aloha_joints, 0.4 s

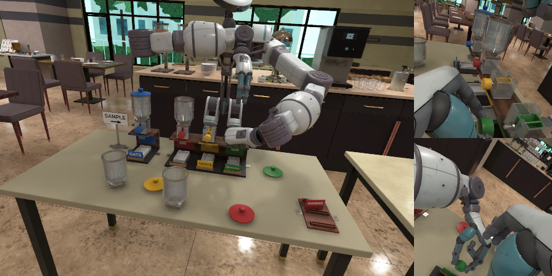R joints 111 20 -84 121 53 -100 93, 590 121 1101, 2 0 -100, 100 4 2, 112, tips 21 -8 153, 30 124 154, 6 124 155. L joints 92 33 -83 65 131 -91 -46, 672 116 911, -70 -3 -71, -2 100 -2, 13, tips 21 -35 153, 23 -80 154, 9 -56 79. Torso joints 482. Base. Camera 1546 116 1316, -91 -13 -41, -16 98 6
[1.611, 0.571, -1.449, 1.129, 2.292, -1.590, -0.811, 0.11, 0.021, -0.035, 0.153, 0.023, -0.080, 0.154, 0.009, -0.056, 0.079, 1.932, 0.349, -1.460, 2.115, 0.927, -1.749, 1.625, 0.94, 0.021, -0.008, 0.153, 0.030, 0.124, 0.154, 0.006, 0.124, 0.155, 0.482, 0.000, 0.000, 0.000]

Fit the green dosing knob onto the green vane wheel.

[1.601, 0.576, -1.445, 1.141, 2.298, -1.587, -0.804, 0.00, 0.023, -0.051, 0.149, 0.025, -0.064, 0.150, 0.009, -0.056, 0.079, 1.931, 0.348, -1.461, 2.115, 0.925, -1.749, 1.627, 0.94, 0.021, -0.009, 0.153, 0.030, 0.124, 0.154, 0.006, 0.124, 0.155, 0.482, 0.000, 0.000, 0.000]
